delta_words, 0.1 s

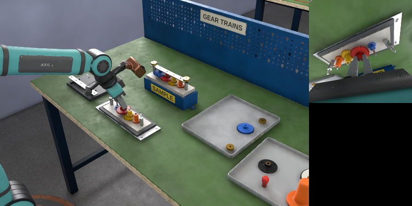R -160 769 1126, 30 93 18, -50 -1 87, 15. Camera 834, -3 56 83, 100 5 0

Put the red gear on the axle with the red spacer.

R down 5 tipaway 0 close 15
